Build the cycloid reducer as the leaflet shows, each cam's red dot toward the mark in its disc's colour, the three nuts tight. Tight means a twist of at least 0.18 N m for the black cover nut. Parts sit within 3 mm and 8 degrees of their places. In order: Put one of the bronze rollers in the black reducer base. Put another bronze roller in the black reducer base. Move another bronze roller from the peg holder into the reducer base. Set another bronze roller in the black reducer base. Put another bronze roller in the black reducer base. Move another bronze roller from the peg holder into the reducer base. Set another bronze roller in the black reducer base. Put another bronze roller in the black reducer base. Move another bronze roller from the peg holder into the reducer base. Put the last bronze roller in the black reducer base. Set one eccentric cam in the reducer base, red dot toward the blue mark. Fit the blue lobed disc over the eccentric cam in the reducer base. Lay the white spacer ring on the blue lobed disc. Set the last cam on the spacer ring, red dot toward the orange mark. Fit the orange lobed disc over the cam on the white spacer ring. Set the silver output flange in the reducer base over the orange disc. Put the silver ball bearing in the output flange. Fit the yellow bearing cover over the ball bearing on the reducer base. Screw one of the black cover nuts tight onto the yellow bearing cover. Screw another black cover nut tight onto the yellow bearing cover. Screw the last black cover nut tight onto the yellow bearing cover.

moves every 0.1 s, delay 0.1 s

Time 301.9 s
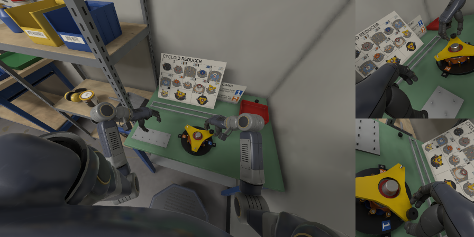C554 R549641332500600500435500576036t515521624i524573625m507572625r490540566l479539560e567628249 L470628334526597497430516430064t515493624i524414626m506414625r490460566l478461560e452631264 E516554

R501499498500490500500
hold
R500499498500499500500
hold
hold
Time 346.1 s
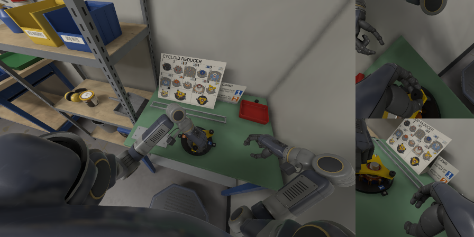C554 R585628301477597511478484596036t515521624i523573625m506572625r490540566l478539559e560631235 L524641308500600500412500547016t515470624i523439626m505439625r491460562l479461556e448627284 E516554

L500500499500550500500i498522491r500500497l500500498e511473550
L499499498500542500500t498464483l500500498e508471545
L498499497500523500500t493465483i497523490m501511494r499499498l500499498
L497499497
Lt490465484r500499498l500499498
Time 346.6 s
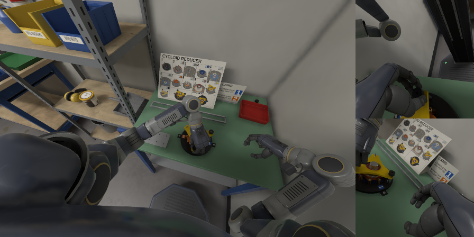C554 R584628301476597511478484596036t515521624i523573625m506572625r490540566l478539559e559631234 L524641308500600501459499591012t525468624i524438626m505443624r490460558l479460553e451614306 E516554

hold
Lt493478492i498515495m500507497r500499500
Lt499496499i500502500m499503499r500500501l500500501
Lt502501499i501498500m499501499
Lt501502499i500497500m500500499
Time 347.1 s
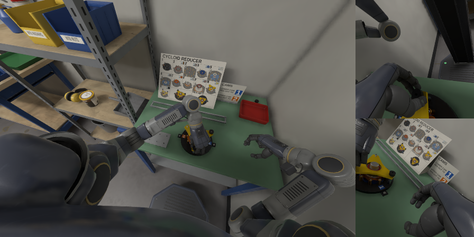C554 R585628301476597511478484596036t515521624i523573625m506572625r490540566l478539559e560631235 L524641308500600500459500591016t525470624i523437626m505440625r490459558l478459552e452615306 E516554

Lt501502500i500496500m500498500
Lt498505500i500494500m500494500r500501501l500500501
Lt494509500i500491499m501488500r500500502l501502503
Lt492506500i500494499r499499505
Lt493503501m501494501r499500504l501502503
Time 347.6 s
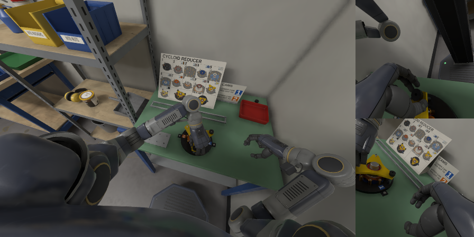C554 R585628301476597511478484596036t515521624i523573625m506572625r490540566l478539559e560631235 L524641308500600500459500591035t520478624i523428625m506429624r490459560l479461555e452615306 E516554

Li501500500r500500504l500500502
L499497499t498500500l500500502
L499492499r500500502e498494506
L499488501500498500500t499500500r500500502l500500502e496491510
L498486506499494499500e493491510
